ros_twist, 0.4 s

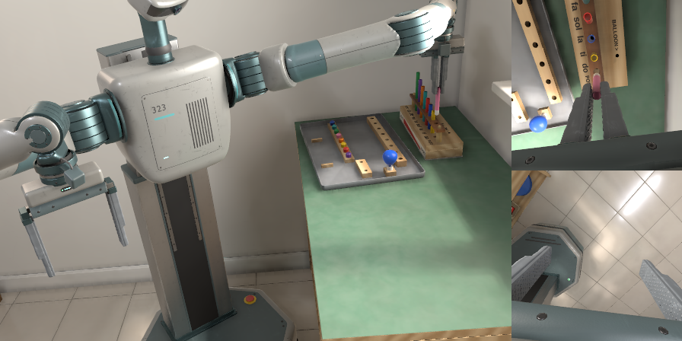R 413 -343 288, 0 0 -100, 0 -100 0, 128. L 213 843 223, 0 0 -100, 54 84 0, 12. Base. Camera 1252 -414 833, -78 42 -48, 52 84 -12

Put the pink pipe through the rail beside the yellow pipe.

right_twist: {linear: {x: 0.000, y: 0.000, z: 0.000}, angular: {x: 0.00, y: 0.00, z: 0.00}}
right_gripper: {position: 0.128}
left_twist: {linear: {x: -0.001, y: 0.000, z: -0.011}, angular: {x: 0.00, y: 0.00, z: 0.00}}
left_gripper: {position: 0.000}
cmd_vel: {linear: {x: 0.000, y: 0.000}, angular: {z: 0.000}}
